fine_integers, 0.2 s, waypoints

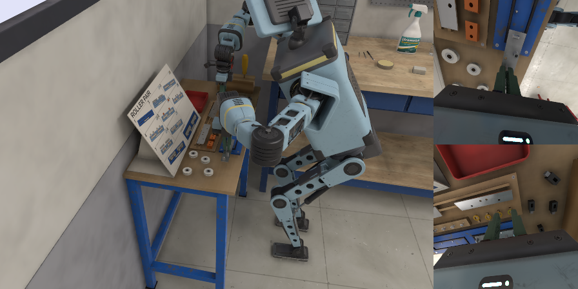R 446 -76 74, 0 1 -100, -2 -100 -1, 24. L 353 307 61, 0 0 -100, -100 0 0, 5. Base. Camera 160 1437 951, 16 -78 -61, -98 -21 1
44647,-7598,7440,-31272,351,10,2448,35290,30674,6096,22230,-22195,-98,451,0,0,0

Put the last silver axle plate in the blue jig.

44757,-7692,7203,-31351,11,8,2447,35158,25167,6167,22202,-22184,-59,0,-2,0,1
